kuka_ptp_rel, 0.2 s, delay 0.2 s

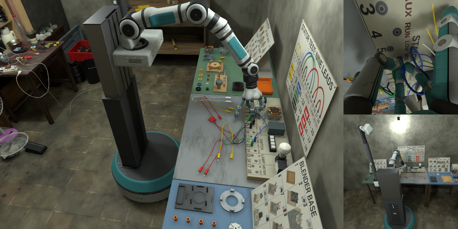R joints 2 71 72 -35 31 84, 727 -95 54, 17 -30 -94, 51 -78 35, 7, tips 0 -7 141, 100 -33 140, 9 10 144, -10 10 144, -91 -30 145. Torso joints 840. Base. Camera 557 -1238 1017, -19 73 -66, 98 20 -7

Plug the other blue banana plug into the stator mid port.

PTP_REL {A1 0.04, A2 0.33, A3 0.01, A4 -0.32, A5 -0.30, A6 0.34}
GRIP(3.6)
